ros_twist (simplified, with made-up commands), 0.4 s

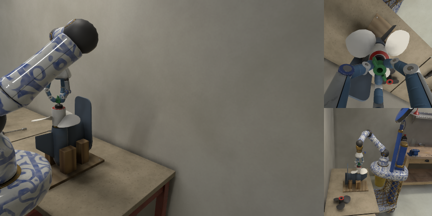R 346 293 340, -3 0 -100, -42 91 1, 21, tips 0 -15 146, 18 10 147, -16 11 146. Base. Camera 35 -729 635, 63 72 -29, 77 -63 9

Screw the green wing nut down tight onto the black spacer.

twist: {linear: {x: 0.000, y: 0.000, z: -0.012}, angular: {x: -0.04, y: -0.02, z: -1.25}}
gripper: {position: 0.005}
thumb: {thumb_x: 0.003, thumb_y: 0.001, thumb_z: 0.000}
index: {index_x: -0.006, index_y: 0.003, index_z: -0.003}
middle: {middle_x: -0.002, middle_y: -0.002, middle_z: 0.001}
cmd_vel: {linear: {x: 0.000, y: 0.000}, angular: {z: 0.000}}
